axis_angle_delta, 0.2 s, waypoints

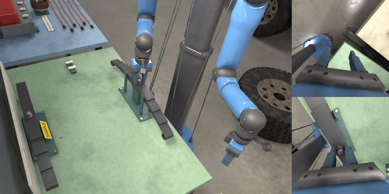R 240 -110 996, 0 0 -100, 76 -64 0, 30. L 350 411 992, 0 1 -100, 100 0 0, 58. Base. Camera 977 365 1775, -61 -35 -71, -59 80 10

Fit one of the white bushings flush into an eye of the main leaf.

right position: 0.0 0.0 0.1; rotation: -0.06 -0.26 0.96 0.1
left position: 0.0 0.0 0.0
base: 0.0 0.0 0.0
